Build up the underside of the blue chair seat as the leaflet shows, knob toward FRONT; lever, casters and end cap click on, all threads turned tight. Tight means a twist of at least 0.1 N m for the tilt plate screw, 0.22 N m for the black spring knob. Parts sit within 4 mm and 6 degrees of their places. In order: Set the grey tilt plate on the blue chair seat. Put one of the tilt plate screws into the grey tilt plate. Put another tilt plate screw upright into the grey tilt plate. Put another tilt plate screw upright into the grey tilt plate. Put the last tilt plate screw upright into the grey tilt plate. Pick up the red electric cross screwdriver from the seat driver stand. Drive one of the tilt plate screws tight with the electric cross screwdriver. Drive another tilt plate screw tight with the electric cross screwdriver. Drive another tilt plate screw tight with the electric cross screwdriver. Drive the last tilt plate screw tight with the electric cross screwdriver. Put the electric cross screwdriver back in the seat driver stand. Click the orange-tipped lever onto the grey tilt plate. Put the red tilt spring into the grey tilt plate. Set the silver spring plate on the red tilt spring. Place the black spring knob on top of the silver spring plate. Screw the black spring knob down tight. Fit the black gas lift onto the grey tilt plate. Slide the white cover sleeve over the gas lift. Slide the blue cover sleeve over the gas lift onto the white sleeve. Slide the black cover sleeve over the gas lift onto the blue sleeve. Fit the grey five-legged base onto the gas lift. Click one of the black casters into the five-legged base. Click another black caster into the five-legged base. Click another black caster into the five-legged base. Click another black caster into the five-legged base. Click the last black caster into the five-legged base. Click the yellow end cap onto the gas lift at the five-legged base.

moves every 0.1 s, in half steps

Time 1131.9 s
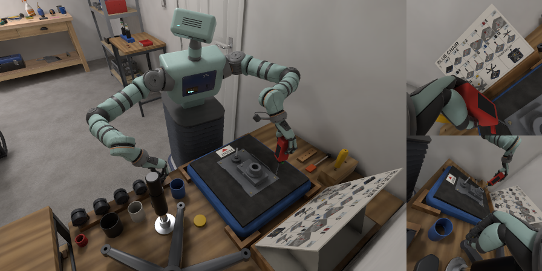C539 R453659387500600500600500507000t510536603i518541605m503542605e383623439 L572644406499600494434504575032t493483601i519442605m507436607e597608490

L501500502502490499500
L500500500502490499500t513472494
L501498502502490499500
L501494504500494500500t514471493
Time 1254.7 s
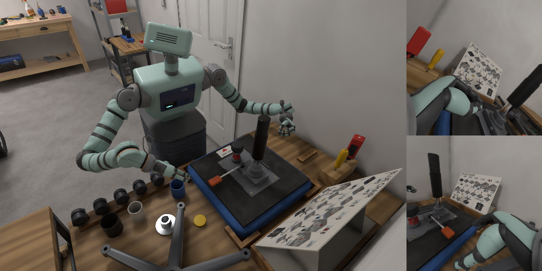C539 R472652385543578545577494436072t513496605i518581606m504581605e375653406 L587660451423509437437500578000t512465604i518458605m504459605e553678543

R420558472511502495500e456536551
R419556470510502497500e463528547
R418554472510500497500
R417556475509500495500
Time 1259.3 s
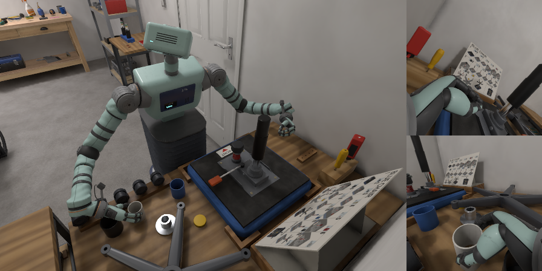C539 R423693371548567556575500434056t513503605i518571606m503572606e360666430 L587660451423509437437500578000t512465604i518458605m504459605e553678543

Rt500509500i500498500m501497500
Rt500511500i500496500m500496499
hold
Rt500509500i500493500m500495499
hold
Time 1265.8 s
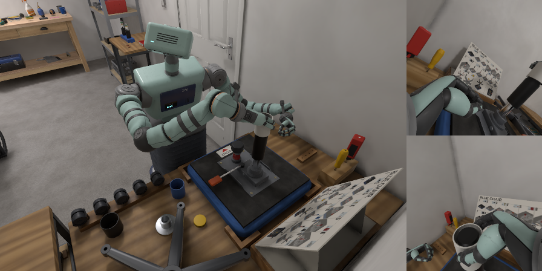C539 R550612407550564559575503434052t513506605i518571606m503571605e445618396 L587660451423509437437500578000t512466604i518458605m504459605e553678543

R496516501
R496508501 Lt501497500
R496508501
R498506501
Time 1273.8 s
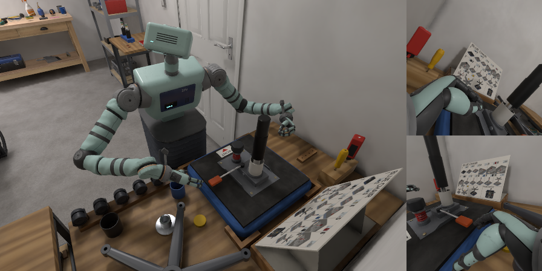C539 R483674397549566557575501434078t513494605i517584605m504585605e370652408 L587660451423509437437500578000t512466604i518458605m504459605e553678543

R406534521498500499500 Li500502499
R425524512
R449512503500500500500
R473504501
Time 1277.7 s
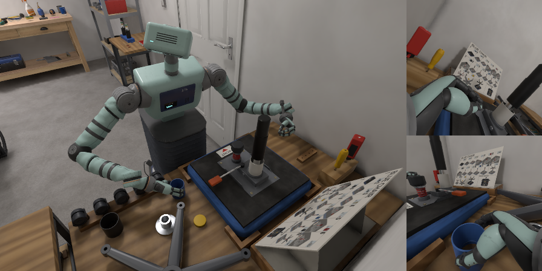C539 R464693399549567555575500433059t513501605i517572605m503573605e358656421 L587660451423509437437500578000t512465604i518458605m504459605e553678543

R498486501
R499474502
R501460502
R500446500
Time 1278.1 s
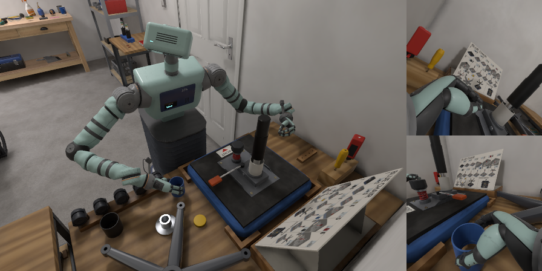C539 R464688399549567555575500433059t513501605i517572605m503573605e357653420 L587660451423509437437500578000t512465604i518458605m504459605e553678543

R504434501
R513424503 Li500502499
R523418502
R534410503
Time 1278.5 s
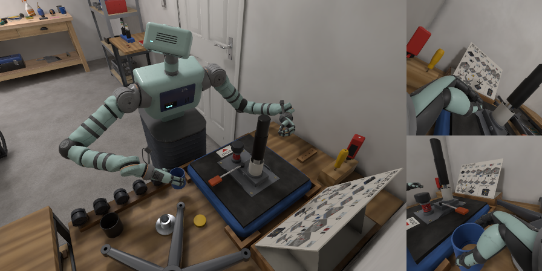C539 R467672399549567555575500433059t513501605i517572605m503573605e358644414 L587660451423509437437500578000t512465604i518458605m504459605e553678543

R542404503502500499500
R547402504e543472453
R549402505
R552404509
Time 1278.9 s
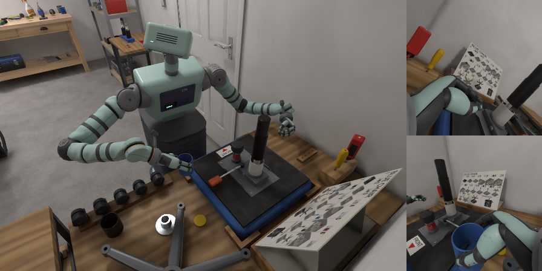C539 R477651400549567556575501433059t513501605i517572605m503573605e366636404 L587660451423509437437500578000t512465604i518458605m504459605e553678543

R554406508500500500500
R556408510
R558408509502500499500
R561410511 Li499503499
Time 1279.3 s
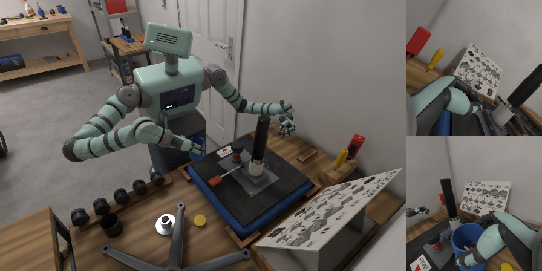C539 R490631402548567556575502434059t513501605i517572605m503573605e381627394 L587660451423509437437500578000t512465604i518458605m504459605e553678543

R563412510
R567414509
R569416510
R571420510
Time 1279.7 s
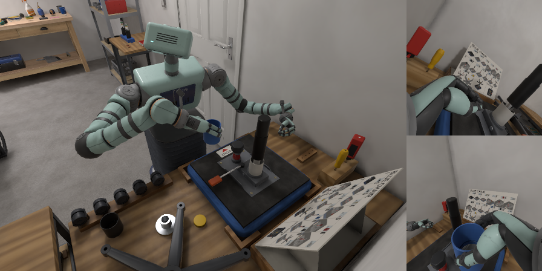C539 R505612404548567557575502434059t513501605i517572605m503573605e400616388 L587660451423509437437500578000t512465604i518458605m504459605e553678543

R573424509
R577426508
R580430505
R586436504
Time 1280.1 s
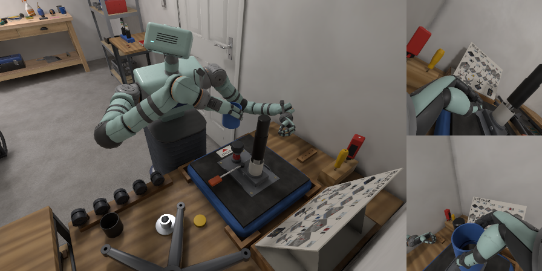C539 R523597405548567557575503434059t513501605i517572605m503573605e420605389 L587660451423509437437500578000t512465604i518458605m504459605e553678543

R588446505
R593464506497502497500 Lt501498499i500502499
R590482505
R569500504497502497500
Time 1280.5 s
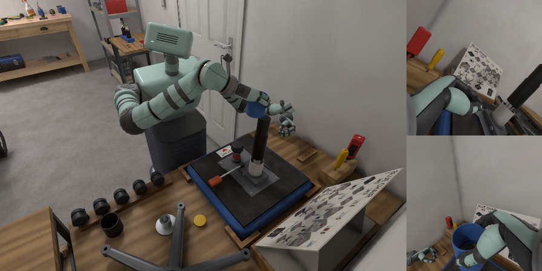C539 R544588407548568556575502434059t513501605i517572605m503573605e441597396 L587660451423509437437500578000t512466604i518458605m504459605e553678543

R544512503
R519508501
hold
hold
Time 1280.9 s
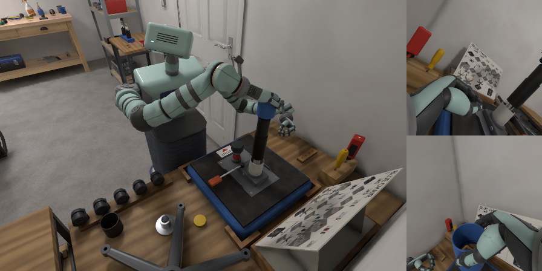C539 R551590407549568555575500433059t513501605i517572605m503573605e446598399 L587660451423509437437500578000t512466604i518458605m504459605e553678543

R496498501499500498500
hold
R496500499 Lt501497499
R494508500501500498500 Li499503500
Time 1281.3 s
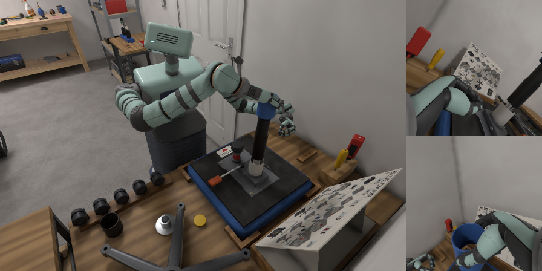C539 R551591407549567555575500433059t513501605i517572605m503573605e446598398 L587660451423509437437500578000t512466604i518458605m504459605e553678543

R494518500505500497500
R494522500
R496524501
R499532502
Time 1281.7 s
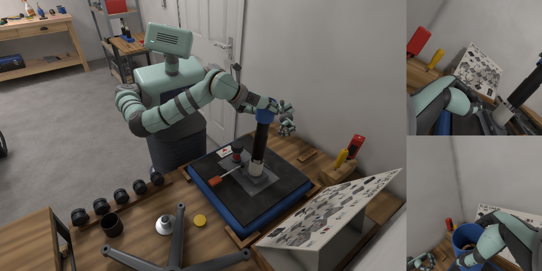C539 R550596407550565557575500433059t513501605i517572605m503573605e444602397 L587660451423509437437500578000t512466604i518458605m504459605e553678543

R497544503
R496564501t499510500
R496580499
R496586501 Li500502499
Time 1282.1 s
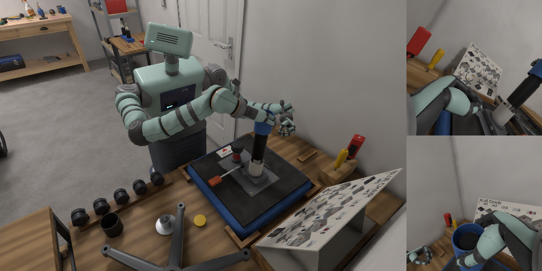C539 R550610407550565556575500433059t512501605i517572605m503573605e442612395 L587660451423509437437500578000t512466604i518458605m504459605e553678543

R496586501
R497586503
R497588503
R496588501
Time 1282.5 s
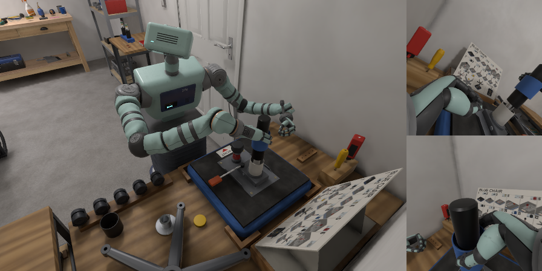C539 R550628407550565557575500433059t511501604i517572605m503573606e439625394 L587660451423509437437500578000t512466604i518458605m504459605e553678543

R498582501t502510501
R498562501
R496538501
R496516501
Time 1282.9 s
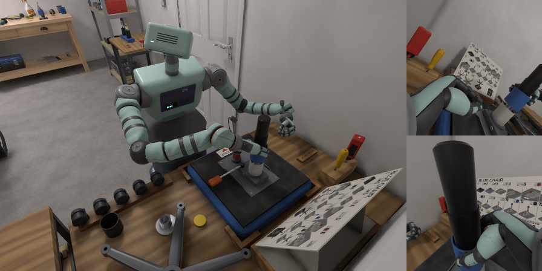C539 R550645407550565557575500433059t512501605i517572606m503573606e438634396 L587660451423509437437500578000t512466604i518458605m504459605e553678543

hold
hold
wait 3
R496494501
hold
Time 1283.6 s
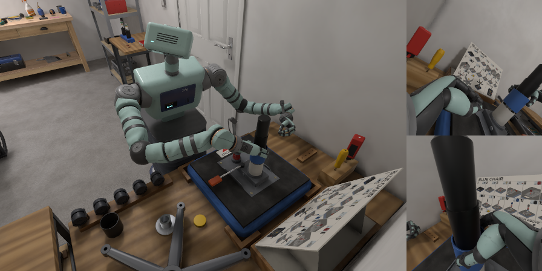C539 R550646407550565557575500433059t513501605i517572606m503573606e438634396 L587660451423509437437500578000t512466604i518458605m504459605e553678543

hold
R496496501
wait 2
R499502502499500504500
R499506504498500507500
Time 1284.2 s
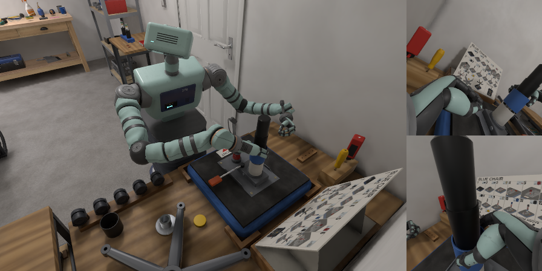C539 R550646407549566556575501433059t513501605i517572606m503573606e438634396 L587660451423509437437500578000t512466604i518458605m504459605e553678543

R499506502497500505500
R498506501
R498506501
R496508501
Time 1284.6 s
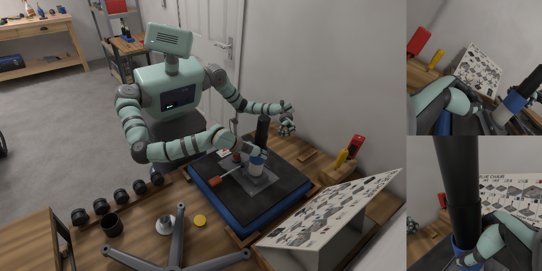C539 R550648407548568556575502434059t513501605i518572606m503573605e439634396 L587660451423509437437500578000t512466604i518458605m504459605e553678543

R496508501
Rt498511500
hold
hold
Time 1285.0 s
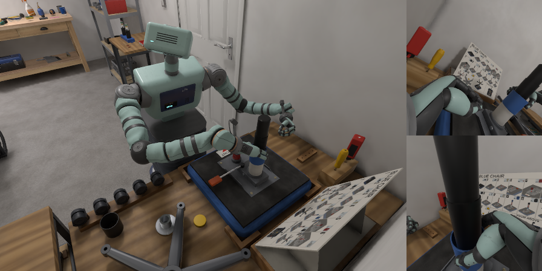C539 R550649408548568556575502434059t514501605i518572606m503573605e438634396 L587660451423509437437500578000t512466604i518458605m504459605e553678543

R501502498502500506500
R503498497505500509500
R502496501502500508500
R499498504
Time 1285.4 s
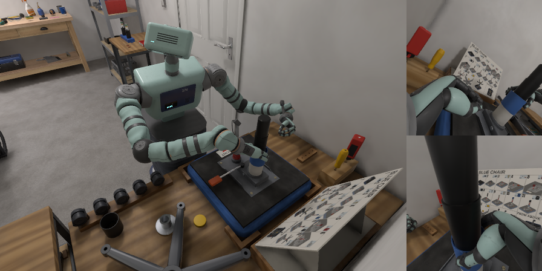C539 R551650407545569557574507434059t512501605i517572606m503573606e441633396 L587660451423509437437500578000t512466604i518458605m504459605e553678543

hold
R495498503
R495498503t501510500
R494498502
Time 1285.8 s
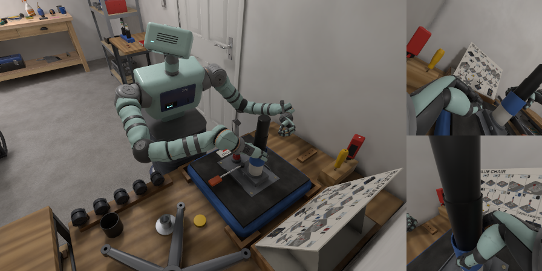C539 R551650408544570557574507434059t512501605i517572606m503574606e440633396 L587660451423509437437500578000t512466604i518458605m504459605e553678543

R494498500
R496498499
R497498497
hold
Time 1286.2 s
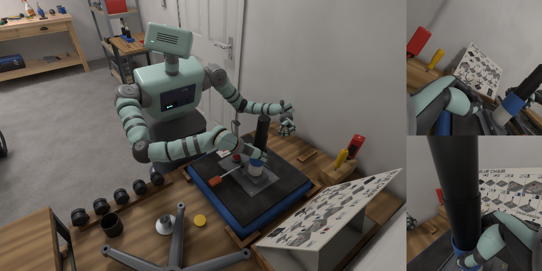C539 R550651407544570557574507434059t512501604i517572606m503574606e440633396 L587660451423509437437500578000t512466604i518458605m504459605e553678543

R500498500 Li499503499
R501500502
hold
R497496503 Li500503499
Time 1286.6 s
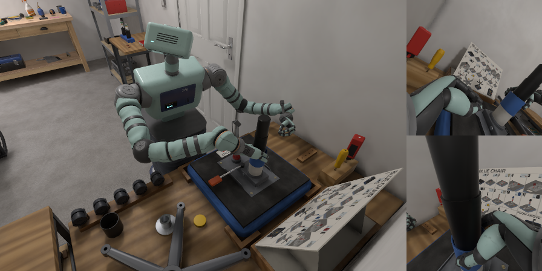C539 R551651407544570557574507434059t512501604i517572606m503574606e440633397 L587660451423509437437500578000t512466604i517458605m504459605e553678543

hold
Rt502511501 Li500502499
Li500502499
hold
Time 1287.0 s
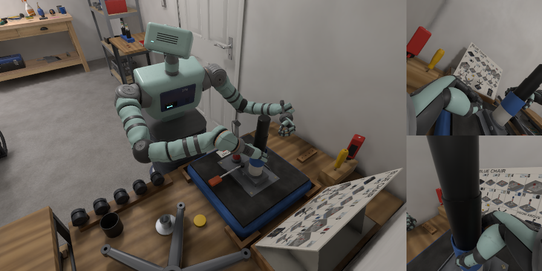C539 R551651407544570557574507434059t513501605i517572606m503574606e440633397 L587660451423509437437500578000t512466604i518458605m504459605e553678543

R496498501
R497500503
R497502503
R497502503t499510500
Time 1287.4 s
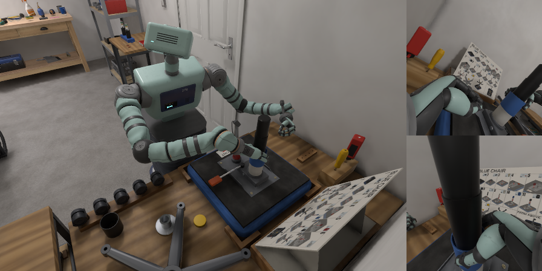C539 R551652407544570557574507434059t513501605i517572606m503574606e440633397 L587660451423509437437500578000t512466604i518458605m504459605e553678543

R496504501
hold
R498502501
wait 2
R498498501500500500500
hold
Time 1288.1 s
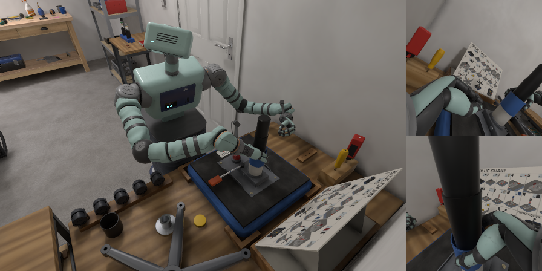C539 R551652407544569557574507434059t513501605i518572606m503573605e440634397 L587660451423509437437500578000t512466604i518458605m504459605e553678543

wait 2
R496496501
hold
R498498501
hold
Rt500508501i500495500m501498500
Rt500502500i500499500m500499500
Rt500499500i500501500m500501500
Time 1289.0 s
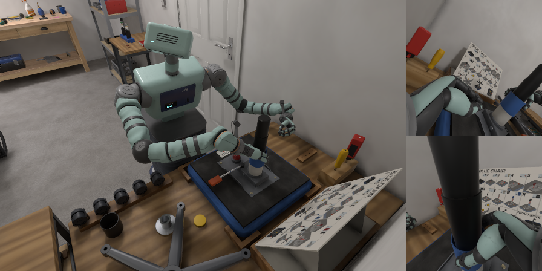C539 R551652407544569557574507434061t513500604i518573606m503574606e440634397 L587660451423509437437500578000t512466604i518458605m504459605e553678543

Rt500499500i500502500m500502500
Rt500499500i500502500m500503500
Rt500498500i500503500m500503500
Rt500494500i500508500m500508500 Li499503499
Rt500493500i500510500m500510500
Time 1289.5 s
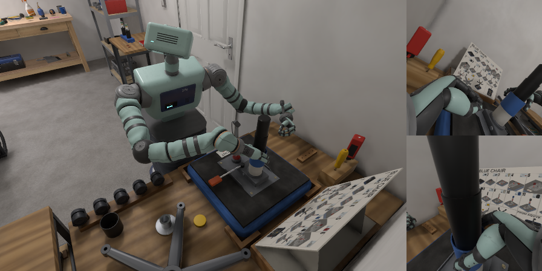C539 R551652407544569557574507434069t513496604i518578606m503579606e440634397 L587660451423509437437500578000t512466604i518458605m504459605e553678543

Rt500496500i500508500
Li500503499
Ri500501500
hold
Li500502499
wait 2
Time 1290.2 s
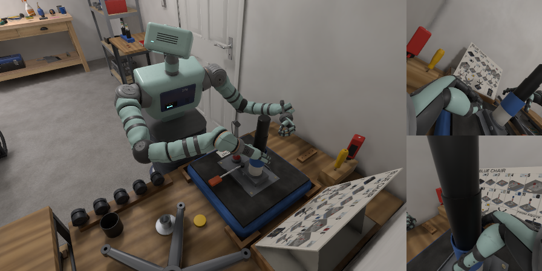C539 R551652407544569557574507434081t513492604i518586605m503586606e440634397 L587660451423509437437500578000t512466604i518458605m504459605e553678543

R493496496t500498500i500502500m500502500
R485494490
R474482474
R462470460
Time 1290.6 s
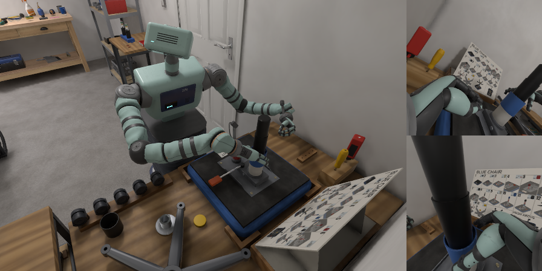C539 R548650404544569557574507433081t513491604i518586605m503588606e437633395 L587660451423509437437500578000t512466604i518458605m504459605e553678543

R445470457
R431480459502502499500
R415496469501502502500
R403512477501502502500
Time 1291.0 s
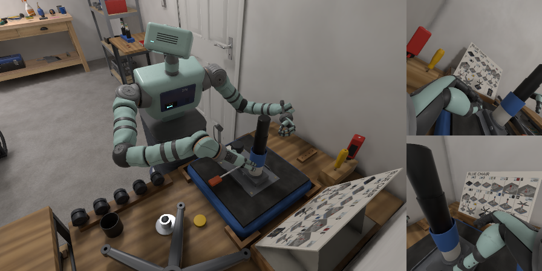C539 R533647395545570556573507433081t513491604i518586605m503588606e424632391 L587660451423509437437500578000t512466604i518458605m504459605e553678543

R397518480500504500500
R397520480500504500500
R397520480501504502500
R397520480501504502500
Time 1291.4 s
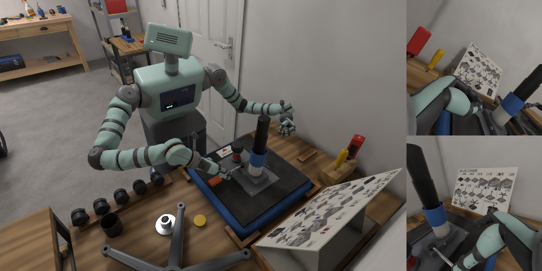C539 R511652390547570554571507430081t513491604i518586605m503588606e401634390 L587660451423509437437500578000t512466604i518458605m504459605e553678543

R397522480501504502500
R397522478501506502500
R399522478500506500500
R399522478500506500500 Li499503499
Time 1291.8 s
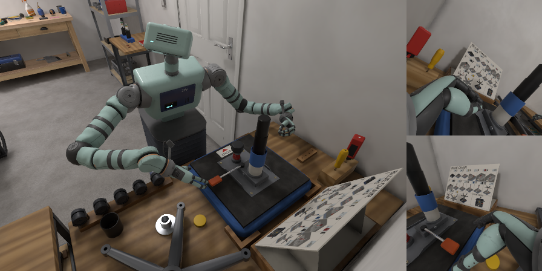C539 R486658384549570551567507426081t513491604i518586605m503588606e379633396 L587660451423509437437500578000t512466604i518458605m504459605e553678543

R398522476501508502500
R400524475501508502500
R400524475500508500500 Li500503499
R400524475500510500500
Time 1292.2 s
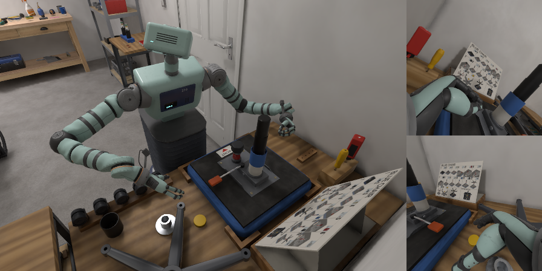C539 R464663377553570548562507422081t513491604i518586605m503588606e361628406 L587660451423509437437500578000t512466604i518458605m504459605e553678543

R400524475498512501500
R400524475498512501500
R402524475500514500500 Li500502499
R402524475500514500500
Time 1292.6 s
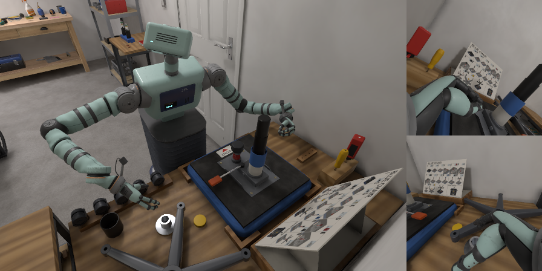C539 R442669371557571542553506416081t513491604i518586605m503588606e349622416 L587660451423509437437500578000t512466604i518458605m504459605e553678543

R400526475498516501500
R400526475498520501500
R401526477500522500500
R401526477500524500500
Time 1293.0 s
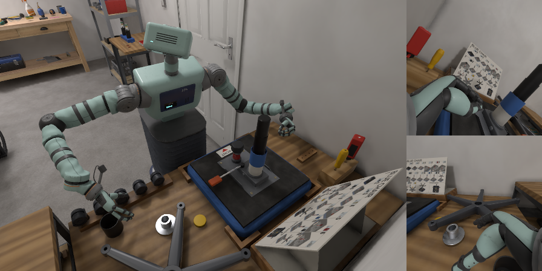C539 R420675364563571532540505408081t513491604i518586605m503588606e341622427 L587660451423509437437500578000t512466604i518458605m504459605e553678543

R401526479498526501500
R404524482498526499500
R424518487498522499500
R450512493500514500500
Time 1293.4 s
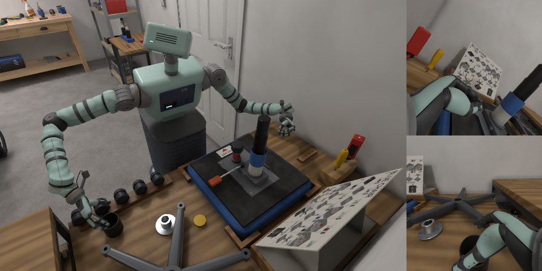C539 R403680360568571520524504403081t513491604i518586605m503588606e336627437 L587660451423509437437500578000t512466604i518458605m504459605e553678543

R477506498500508500500
hold
Li499503499
hold
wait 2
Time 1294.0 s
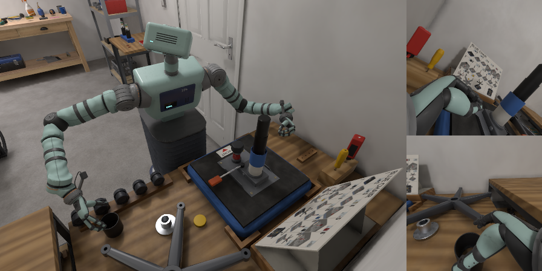C539 R400681359569571517521504402081t513491604i518586605m503588606e336628439 L587660451423509437437500578000t512466604i518458605m504459605e553678543

R503498503 Li500503499
hold
hold
R501496502 Li500502499
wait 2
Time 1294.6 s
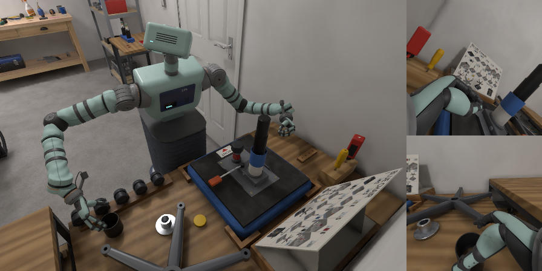C539 R400681360569571517521504402081t513491604i518586605m503588606e336628439 L587660451423509437437500578000t512466604i518458605m504459605e553678543

R503522495
R508546490500498500500
R506544490
R501530496
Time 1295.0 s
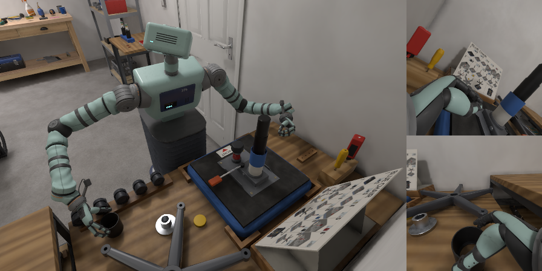C539 R401689358569570518522504403081t513491604i518586605m503588606e338635436 L587660451423509437437500578000t512466604i518458605m504459605e553678543

R500514500
hold
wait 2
Li499503500
hold
